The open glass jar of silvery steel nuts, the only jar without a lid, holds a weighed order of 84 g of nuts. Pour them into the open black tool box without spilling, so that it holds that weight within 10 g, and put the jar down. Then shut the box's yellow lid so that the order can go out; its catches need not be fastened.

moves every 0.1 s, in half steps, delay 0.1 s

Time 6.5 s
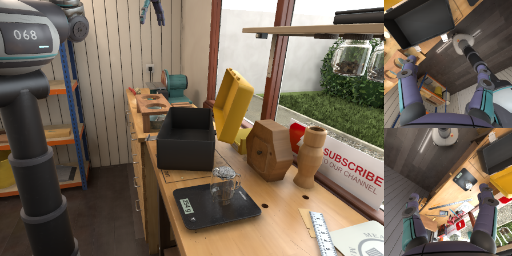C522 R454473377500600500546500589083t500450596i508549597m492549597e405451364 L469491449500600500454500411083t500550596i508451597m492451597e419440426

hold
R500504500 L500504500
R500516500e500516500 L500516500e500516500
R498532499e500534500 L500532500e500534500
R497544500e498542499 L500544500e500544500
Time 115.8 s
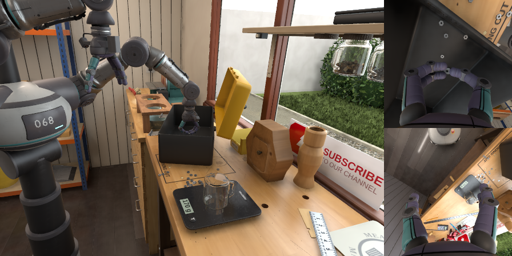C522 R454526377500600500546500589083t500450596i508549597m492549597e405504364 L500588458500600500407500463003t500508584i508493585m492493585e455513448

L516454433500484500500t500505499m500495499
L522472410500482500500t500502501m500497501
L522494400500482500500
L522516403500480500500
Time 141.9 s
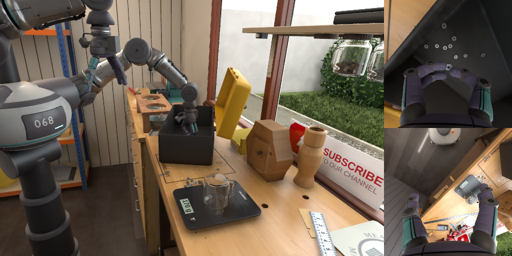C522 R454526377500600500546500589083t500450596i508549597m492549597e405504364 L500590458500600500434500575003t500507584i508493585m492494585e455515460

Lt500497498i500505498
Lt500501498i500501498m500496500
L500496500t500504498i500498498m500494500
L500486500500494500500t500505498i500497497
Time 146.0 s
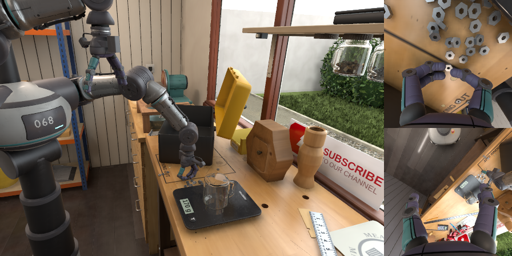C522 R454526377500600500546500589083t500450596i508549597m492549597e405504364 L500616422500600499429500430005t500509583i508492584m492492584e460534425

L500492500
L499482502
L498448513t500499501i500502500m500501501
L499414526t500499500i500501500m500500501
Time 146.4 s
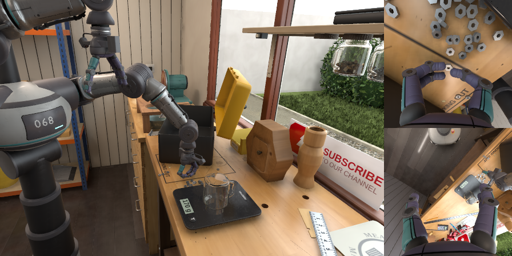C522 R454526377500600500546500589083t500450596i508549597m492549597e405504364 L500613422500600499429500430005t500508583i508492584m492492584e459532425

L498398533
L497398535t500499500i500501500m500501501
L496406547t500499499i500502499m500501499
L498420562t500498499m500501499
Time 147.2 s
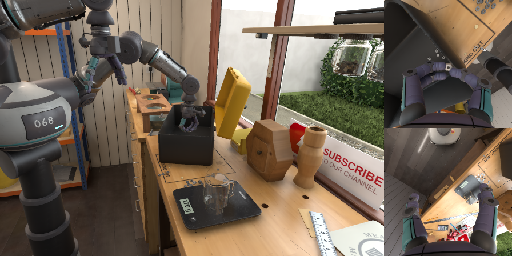C522 R454526377500600500546500589083t500450596i508549597m492549597e405504364 L499581448500600499429499430004t500508584i508492585m492494584e452510440

L501542550
L500540517
L500526503
hold
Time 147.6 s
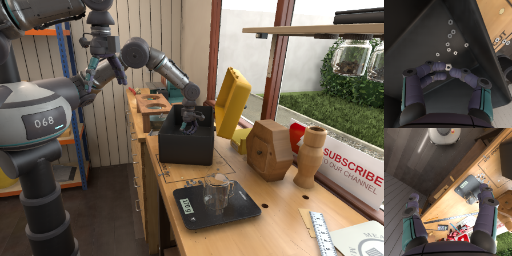C522 R454526377500600500546500589083t500450596i508549597m492549597e405504364 L500590458500600500429499430003t500508584i508492585m492494584e456514447

hold
hold
hold
hold
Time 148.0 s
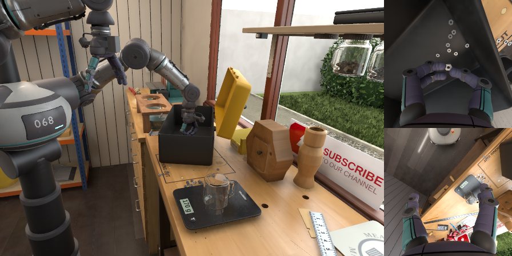C522 R454526377500600500546500589083t500450596i508549597m492549597e405503364 L500590458500600500429500430003t500508584i508492585m492494584e456515447

hold
hold
hold
hold
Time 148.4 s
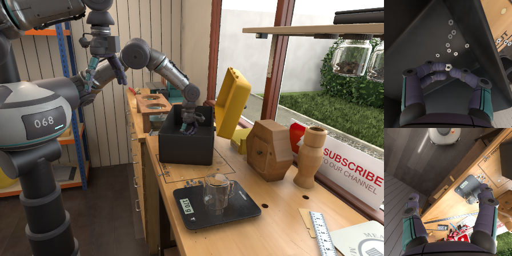C522 R454526377500600500546500589083t500450596i508549597m492549597e405504364 L500590458500600500429500430003t500508584i508492585m492494584e456515447

hold
hold
hold
hold
hold
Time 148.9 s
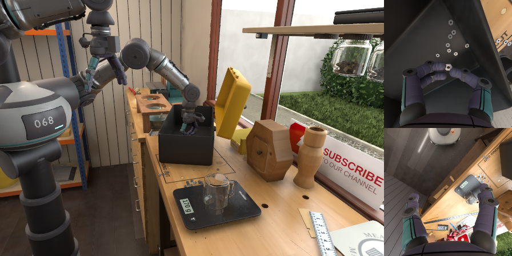C522 R454526377500600500546500589083t500450596i508549597m492549597e405504364 L500590457500600500429500430003t500508584i508492585m492494584e456515447

hold
L500498500
L498492499500502500500t500500499i500501499m500499500
L498476499500506500500t500502500i500499500m500497501
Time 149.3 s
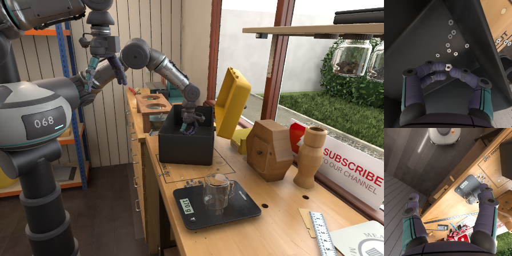C522 R454526377500600500546500589083t500450596i508549597m492549597e405504364 L500590457500600500429500430004t500508584i508492585m492494584e456515447

L495462494500514500500t500504501i500497500m500495501
L479454471501534498500t500504501i500496500m500495501
L460456442501554498500i500497500
L448474424500564500500
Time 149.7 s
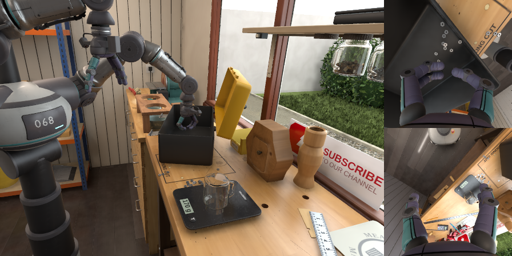C522 R454526377500600500546500589083t500450596i508549597m492549597e405504364 L497582453500600500417500445011t500511584i508489585m492489585e452509446

L444494416502566501500
L446518420502564501500
L452540429499558502500
L468568455497540500500
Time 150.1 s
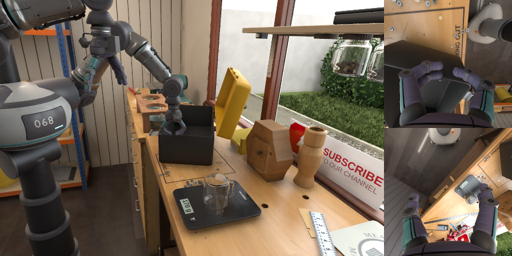C522 R454526377500600500546500589083t500450596i508549597m492549597e405504364 L485583436500600501400500490013t500512584i508488585m492488585e444502439

L487592481500520500500
L496602495500510500500
L500598500500506500500
L500576500500504500500
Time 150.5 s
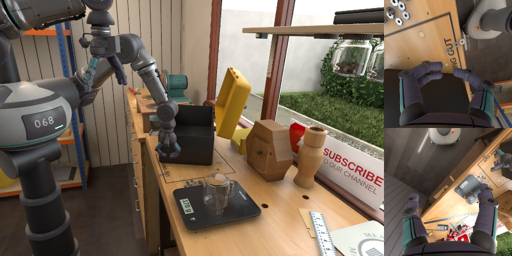C522 R454526377500600500546500589083t500450596i508549597m492549597e405503364 L482600431500600500400500505013t500512584i508488585m492488585e452510436

L500550500
L499526502
hold
hold
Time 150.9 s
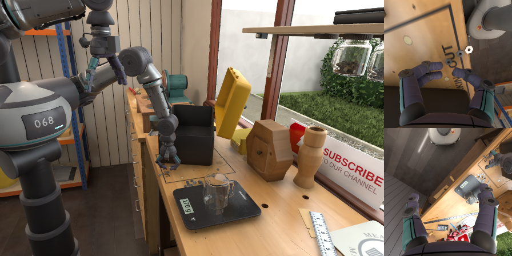C522 R454526377500600500546500589083t500450596i508549597m492549597e405503364 L482612431500600500400500507013t500512584i508488585m492488585e457519435

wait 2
L498510499
L498518499
L500516500
L500512500
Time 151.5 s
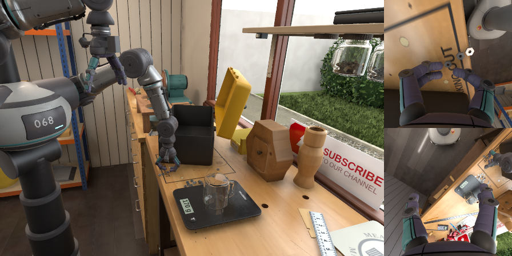C522 R454526377500600500546500589083t500450596i508549597m492549597e405504364 L482614431500600500400500507013t500512584i508488585m492488585e458521435

hold
hold
Lt500498500i500502500m500502500
Lt500495500i500505500m500505500
hold
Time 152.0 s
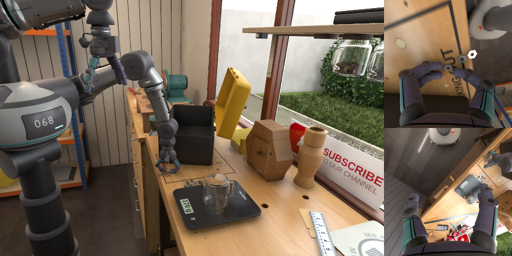C522 R454526377500600500546500589083t500450596i508549597m492549597e405504364 L482615431500600500400500507012t500512584i508488585m492488585e459522435

Lt500499499i500501499m500501499
Lt500499499i500501499m500501499
hold
Li500501500
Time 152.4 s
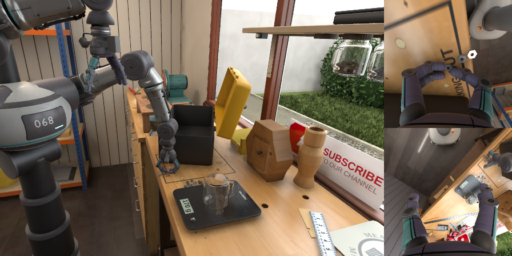C522 R454526377500600500546500589083t500450596i508549597m492549597e405504364 L482615431500600500400500507006t500509584i508491584m492492584e459522435

Lt500500501i500501501m500500501
Lt500499500i500501500
L500498500m500501500
L497496500t500498499i500501499
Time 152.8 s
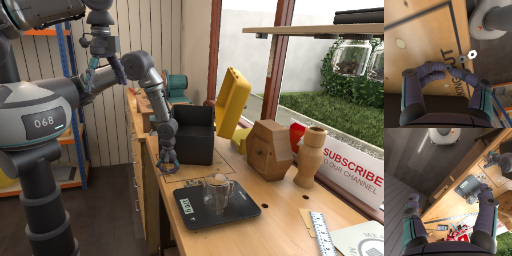C522 R454526377500600500546500589083t500450596i508549597m492549597e405504364 L482615431500600500400500507005t500508584i508492585m492492585e459522435

L497492500
L502482501
L508448503t500501500i500501500m500499500
L512414504t500499500m500501500
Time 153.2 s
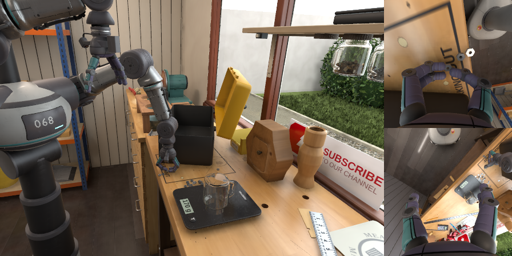C522 R454526377500600500546500589083t500450596i508549597m492549597e405504364 L482613431500600500400500507004t500508583i508491584m492493584e458521435

L515398506
L515396510t500498499
L519404526i500502499
L522418545
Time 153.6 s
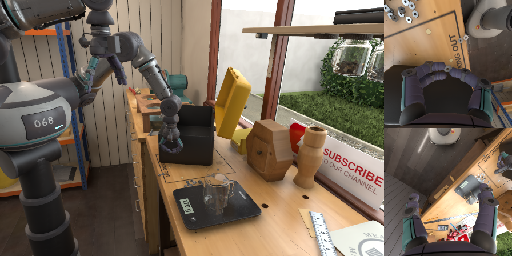C522 R454526377500600500546500589083t500450596i508549597m492549597e405504364 L485593433500600500400500507004t500508584i508491585m492494584e450508438

L521448567
L512480553
L505496521
hold
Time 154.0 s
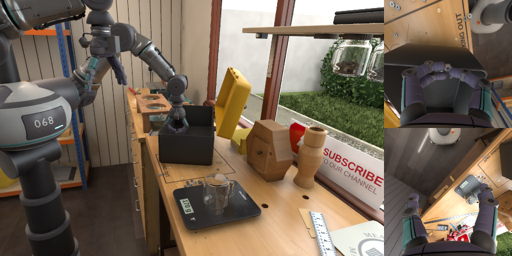C522 R454526377500600500546500589083t500450596i508549597m492549597e405504364 L489581444500600500400500507004t500507583i508491585m492494584e446503446

hold
hold
L505508528
L509516553
